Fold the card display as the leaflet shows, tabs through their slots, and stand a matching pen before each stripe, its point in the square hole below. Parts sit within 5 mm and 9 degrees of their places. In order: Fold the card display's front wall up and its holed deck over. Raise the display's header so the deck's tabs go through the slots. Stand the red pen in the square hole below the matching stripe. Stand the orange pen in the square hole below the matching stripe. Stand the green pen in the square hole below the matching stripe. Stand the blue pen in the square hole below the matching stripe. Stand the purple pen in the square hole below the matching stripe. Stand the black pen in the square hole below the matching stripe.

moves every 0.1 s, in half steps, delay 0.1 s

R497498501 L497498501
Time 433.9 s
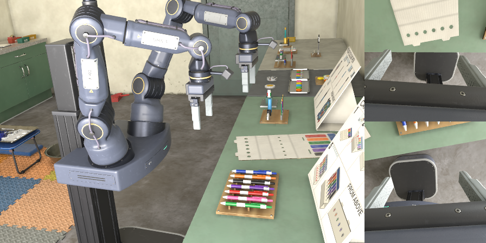C520 R510608540500600500464500407110e435528532 L555601604500600500464500407110e497532655

B505498501
B517495503
B528492505
B530491505
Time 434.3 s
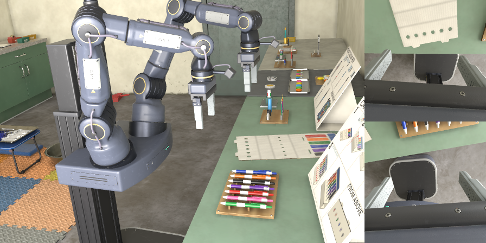C520 R513607538500600500465500406110e437528530 L559601602500600500465500406110e499532653

B522493504
hold
hold
R494496506
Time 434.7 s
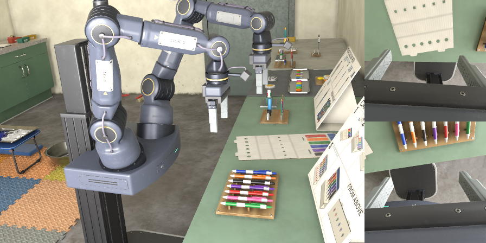C520 R521608533500600500466500406110e446528524 L566601598500600500466500406110e506532648

hold
hold
hold
hold
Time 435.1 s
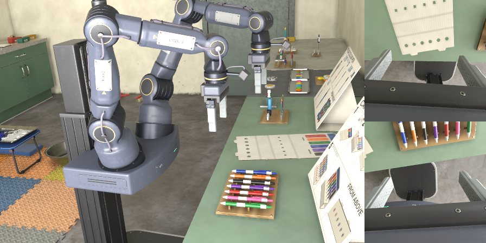C520 R521608533500600500466500406110e446528525 L565601598500600500466500406110e506532648

R521506516505510499492 L481514493500498500489
R548516532511522497476 L462536485500494500471
R567526541516534496500 L449556480500490500500
R575532546522542494462 L440570477500486500460
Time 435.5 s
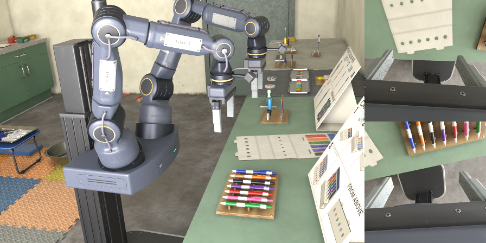C520 R530611539502600507452507412099e454530525 L559609596500600500470500405090e504531649

R574534548526546494500 L438580476500486500500
R572536547527548497476 L441586478500486500473
R568536542528548500500 L447586481500484500500
R567534541530546501488 L449588480498486499496
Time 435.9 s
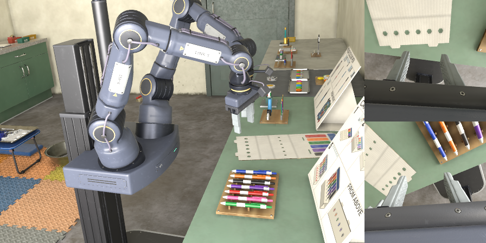C520 R546619549509597525425523437060e468535526 L546627591500600501481501402049e504531645

R563534539531546502500 L454590483498486499500
R561536538530546504488 L460588486500488500500
R560536537533546507500 L471576490500490500500
R557534538532544509488 L482556494500494500500
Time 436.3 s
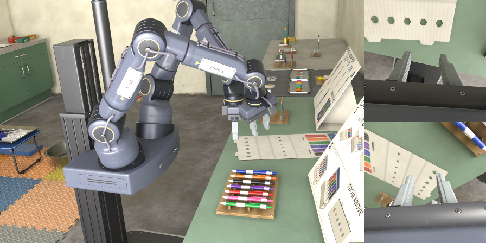C520 R558626556516591539410530468036e476540525 L539644588500600501489501401046e507533638

R555534537533542510500 L491530499500496500500
R554536538534542513496 L497510501
R551536536535540516500
R549536535537538517500
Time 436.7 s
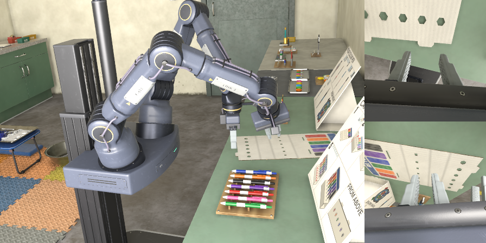C520 R572635565523579557403522509020e489551524 L537650587500600500492500400046e509535633

R544536535537534517500
R540536535534532517500
R530530529526524515500
R518522522519516511500 L497498501
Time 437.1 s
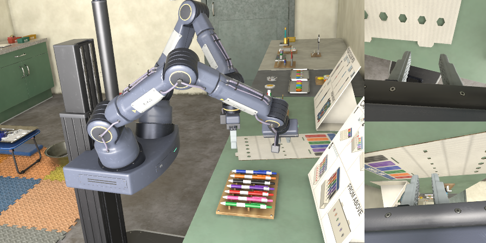C520 R580642571528568568406506533020e496561522 L537650587500600500492500400046e509535633

R506512513510510506500
hold
hold
hold
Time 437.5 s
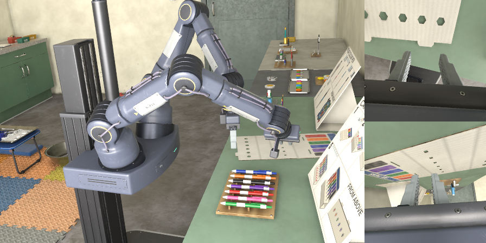C520 R582645573530565570408499539020e499565521 L537650587500600500492500400046e509535634

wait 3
R496496502
L497498501
hold
hold
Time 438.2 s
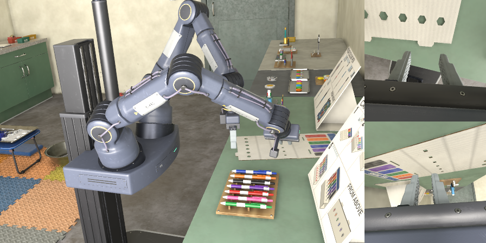C520 R582644573530565570408500539020e498565521 L537650587500600500492500400046e509535634

hold
L500516500
L500532500
L499540502
L499536502498500499500
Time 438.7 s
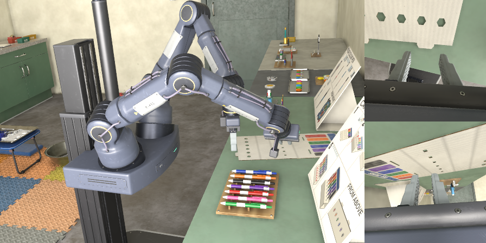C520 R582644573530565570408500539020e498565521 L537654587500600500492500400046e511536632

L499530502
L500520500500500500497
L507510500
L512504500
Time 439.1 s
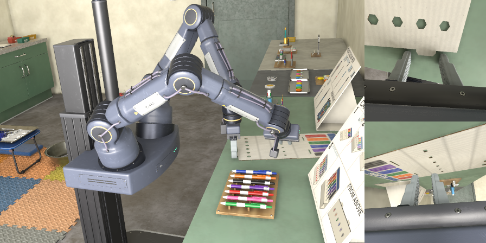C520 R582644573530565570408500539020e498565521 L537660587500600500491500400046e513539628

L510504499500500500475
hold
hold
L501504503
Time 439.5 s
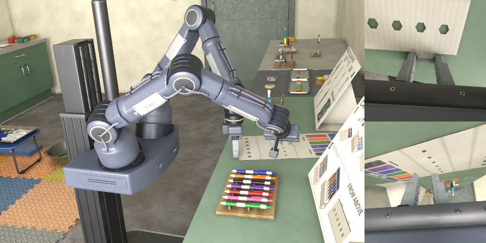C520 R581645573530565570408500539020e499565521 L539660587500600500491500400030e514540628

hold
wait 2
L488498514
R500500504 L476494525500502500500
R502510520 L463494536500506500500
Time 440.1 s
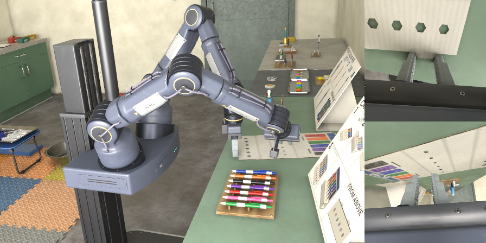C520 R582645573530565570408500539020e499565521 L538660589500600500491500400030e514539629

R506522538501500498500 L454494543500508500500
R508534546 L452496546500510500500
R507542543 L453498545500510500500
R506542529 L462500538500508500500
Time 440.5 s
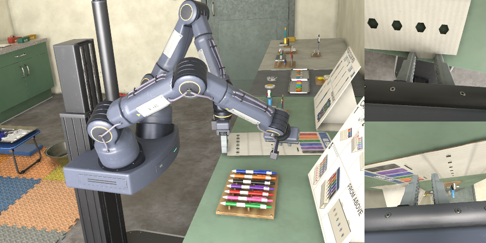C520 R583652582530564571408500539020e503570525 L528659599500600500484500401030e508534636

R503536515 L469496530500506500500
R499526506 L484476516
R497522501 L497454505
R498512499 L508440498
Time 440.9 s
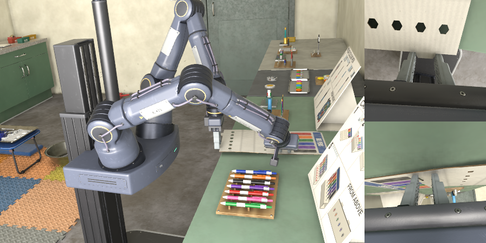C520 R584658584530564571408500539020e505574526 L524655603500600500481500402030e504531642

L514434496
L519432495
L525432493
L529434494
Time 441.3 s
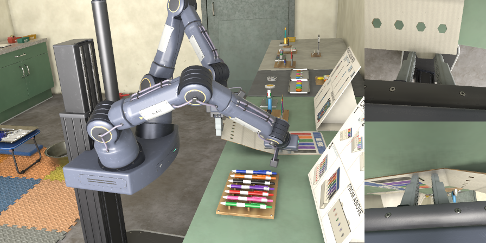C520 R584658584530563571408500539020e505574525 L527640602499600500481500402030e498528651

L535436492
L539440493
L544442491
L547446490
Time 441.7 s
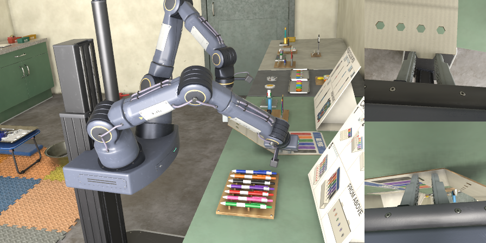C520 R584658584530563571408500539020e505574525 L534629601499600500481500402030e495527654

L553450489
L555454488
L560458488
L563464488
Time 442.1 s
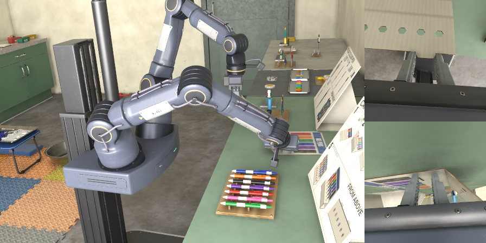C520 R584658584530563571408500539020e505575525 L544618599499600500481500402030e497528653

L565468487
L566472485
L566478485
L561484487
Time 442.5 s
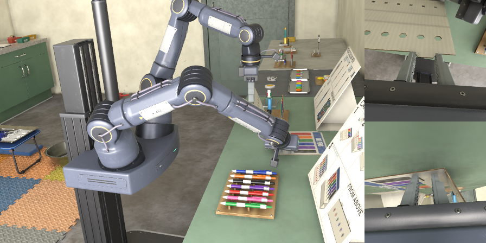C520 R584658584530563571408500539020e505574525 L558611597499600500481500402030e502530649

L547492490
L508502498
L465514505
L439524509
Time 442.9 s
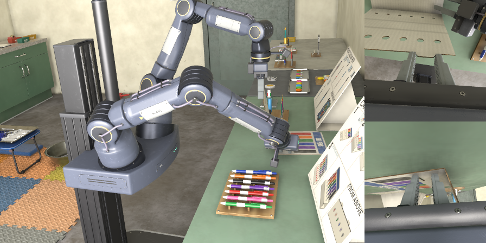C520 R584658584530563571408500539020e505574525 L562609596500600500481499402030e505531647

L433530512
L433534512
R496504500 L433536512
R493482500 L436540511
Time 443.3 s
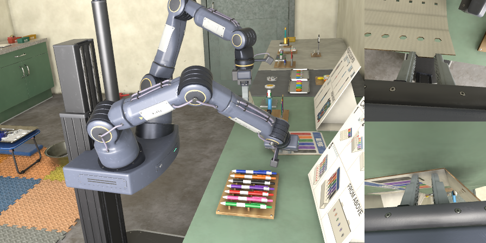C520 R584658584530564571408500539020e505574525 L548616599501600499481500402030e498528652

R486456501 L438544511
R467446502500498500500 L443546511
R454456496500494500500 L446552510
R480482475500488500500 L453556510
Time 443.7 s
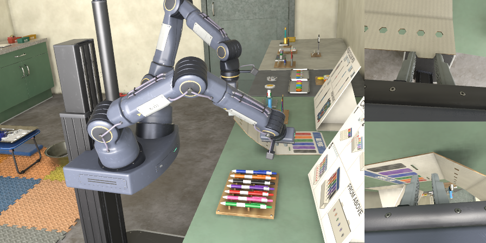C520 R579650584529564571408500538020e502568525 L537625601501600499481500402031e495527654

R513506454500484500500 L458560508
R522534457500488500500 L464564507
R512548479500494500500 L470560504
R502544492 L479552504
